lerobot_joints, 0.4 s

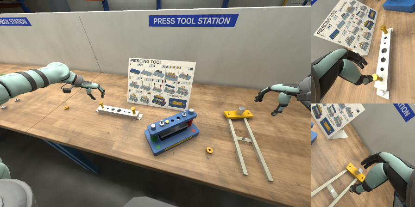R joints 69 86 -46 109 105 -78 51, 523 -300 221, 0 0 -100, 97 26 0, 61, tips 12 3 104, 20 76 106, 5 76 106. L joints 78 89 -85 70 158 -64 -45, 534 478 120, 0 0 -100, -72 70 0, 30, tips 12 -18 105, 20 -61 105, 5 -61 105. Torso joints 245. Base. Camera 143 22 516, 70 20 -68, 24 -97 -3
{"right_j1.pos": 69.0, "right_j2.pos": 85.7, "right_j3.pos": -45.9, "right_j4.pos": 109.3, "right_j5.pos": 104.6, "right_j6.pos": -77.7, "right_j7.pos": 51.0, "right_grip.pos": 75, "right_thumb_x.pos": 12.4, "right_thumb_y.pos": 2.9, "right_thumb_z.pos": 104.5, "right_index_x.pos": 20.1, "right_index_y.pos": 76.0, "right_index_z.pos": 105.7, "right_middle_x.pos": 4.9, "right_middle_y.pos": 76.2, "right_middle_z.pos": 105.7, "left_j1.pos": 78.2, "left_j2.pos": 89.0, "left_j3.pos": -85.4, "left_j4.pos": 70.1, "left_j5.pos": 157.6, "left_j6.pos": -64.1, "left_j7.pos": -45.4, "left_grip.pos": 37, "left_thumb_x.pos": 12.5, "left_thumb_y.pos": -18.2, "left_thumb_z.pos": 104.9, "left_index_x.pos": 20.0, "left_index_y.pos": -60.8, "left_index_z.pos": 105.5, "left_middle_x.pos": 5.4, "left_middle_y.pos": -60.6, "left_middle_z.pos": 105.5, "t1.pos": 245.3, "forward.pos": 0.0, "left.pos": 0.0, "turn_left.pos": 0.0}

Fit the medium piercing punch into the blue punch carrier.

{"right_j1.pos": 68.6, "right_j2.pos": 85.5, "right_j3.pos": -45.8, "right_j4.pos": 109.2, "right_j5.pos": 104.3, "right_j6.pos": -77.6, "right_j7.pos": 50.9, "right_grip.pos": 75, "right_thumb_x.pos": 12.3, "right_thumb_y.pos": 2.4, "right_thumb_z.pos": 104.5, "right_index_x.pos": 20.2, "right_index_y.pos": 76.3, "right_index_z.pos": 105.8, "right_middle_x.pos": 4.9, "right_middle_y.pos": 75.9, "right_middle_z.pos": 105.7, "left_j1.pos": 70.5, "left_j2.pos": 86.9, "left_j3.pos": -77.8, "left_j4.pos": 67.5, "left_j5.pos": 154.7, "left_j6.pos": -63.7, "left_j7.pos": -45.5, "left_grip.pos": 37, "left_thumb_x.pos": 12.7, "left_thumb_y.pos": -18.6, "left_thumb_z.pos": 105.0, "left_index_x.pos": 20.0, "left_index_y.pos": -60.1, "left_index_z.pos": 105.5, "left_middle_x.pos": 5.3, "left_middle_y.pos": -61.1, "left_middle_z.pos": 105.5, "t1.pos": 247.2, "forward.pos": -0.1, "left.pos": -0.1, "turn_left.pos": 0.0}
